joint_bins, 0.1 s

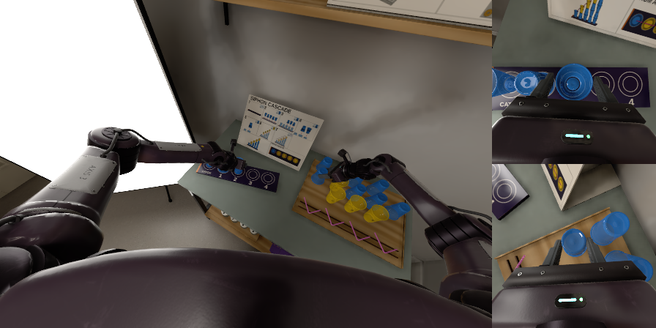R joints 39 46 -52 52 -48 5 -149, 595 -351 847, 39 39 -84, 71 -71 0, 47. L joints 72 24 -117 73 -22 -25 -63, 616 94 853, 55 -14 -83, -26 -97 0, 78. Torso joints 863. Base. Camera 129 5 1562, 56 5 -83, 9 -100 0

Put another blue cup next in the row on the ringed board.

127 133 130 138 125 125 133 109 134 131 127 135 124 127 132 181 128 128 128 128
